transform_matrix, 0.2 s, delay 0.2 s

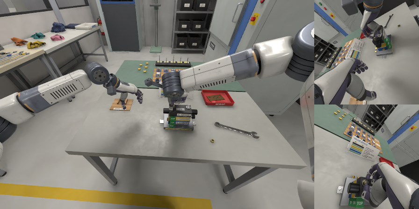R 558 -101 121, 0 1 -100, 89 -45 0, 4, tips 16 33 106, 20 61 109, 7 43 68, -10 40 60, -21 40 54. L 577 103 129, 0 0 -100, -49 87 0, 71, tips 15 -4 125, 21 -89 126, 4 -89 126, -12 -90 122, -28 -92 108. Base. Head -2 43. Camera 133 -3 533, 73 -3 -68, -4 -100 0
right matrix: 0.453 0.891 0.001 0.558 0.891 -0.453 0.008 -0.101 0.007 -0.003 -1.000 0.121; gripper: 0.004; thumb: 0.016 0.033 0.106; index: 0.020 0.061 0.109; middle: 0.007 0.043 0.068; ring: -0.010 0.040 0.060; little: -0.021 0.040 0.054
left matrix: -0.872 -0.489 0.002 0.577 -0.489 0.872 -0.004 0.103 0.000 -0.005 -1.000 0.129; gripper: 0.071; thumb: 0.015 -0.004 0.125; index: 0.021 -0.089 0.126; middle: 0.004 -0.089 0.126; ring: -0.012 -0.090 0.122; little: -0.028 -0.092 0.108
base: 0.000 0.000 0.000
head: -0.043 0.749

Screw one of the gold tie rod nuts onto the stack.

right matrix: 0.932 0.364 -0.003 0.556 0.364 -0.932 0.002 -0.100 -0.003 -0.003 -1.000 0.119; gripper: 0.000; thumb: 0.019 0.037 0.103; index: 0.020 0.054 0.105; middle: 0.007 0.043 0.064; ring: -0.010 0.042 0.057; little: -0.021 0.040 0.051
left thumb: 0.015 -0.003 0.125; middle: 0.004 -0.090 0.126
